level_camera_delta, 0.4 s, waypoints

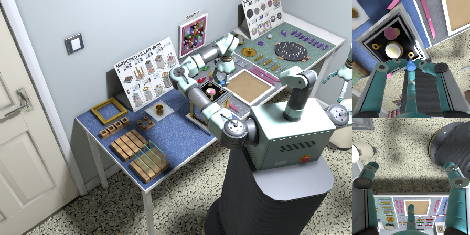R 830 1074 1206, 0 100 0, -98 0 -21, 142, tips 0 -82 147, 71 41 147, -71 41 147. L 247 1081 1265, -1 100 1, 71 0 71, 18, tips 0 17 146, 16 -9 146, -15 -8 146. Base. Camera 1329, 0 73 68, 100 -1 0

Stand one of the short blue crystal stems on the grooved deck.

R500500500t500500500m500500500 L500529502501499501485t500493497i493505497m507505496 B500500500
